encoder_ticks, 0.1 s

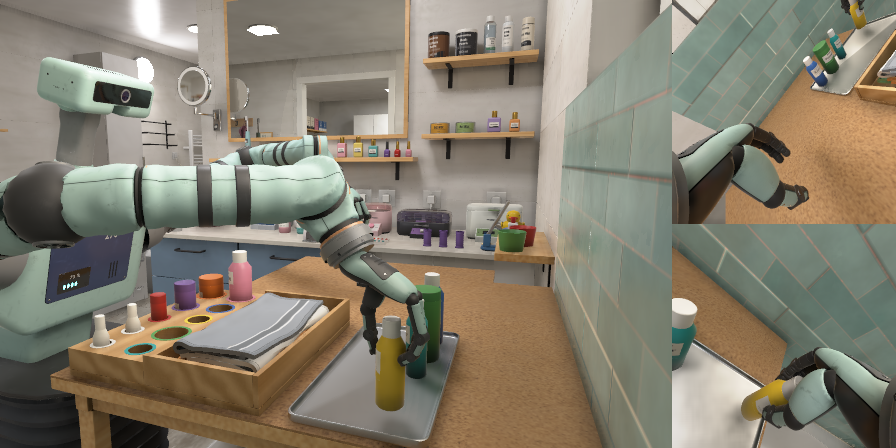R joints 115 41 -89 53 -124 79 -146, 751 -156 93, 0 0 -100, 97 -25 0, 27, tips 12 17 105, 18 57 106, 4 57 105. L joints 142 102 -114 111 115 -69 45, 534 349 154, 0 1 -100, -98 18 0, 42, tips 13 -12 105, 18 -66 106, 4 -67 105. Torso joints 145. Base. Camera 859 -653 307, -33 93 -14, 94 33 0
3352,2515,1032,2652,634,2949,381,27,12,17,105,18,57,106,4,57,105,3660,3209,756,3306,3361,1262,2557,42,13,-12,105,18,-66,106,4,-67,105,145,0,0,2048

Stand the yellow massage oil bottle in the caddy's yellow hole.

3368,2539,1043,2696,619,2982,385,12,14,35,101,17,45,103,4,51,103,3661,3209,756,3305,3362,1260,2558,42,12,-12,105,18,-66,106,4,-67,105,144,0,0,2048
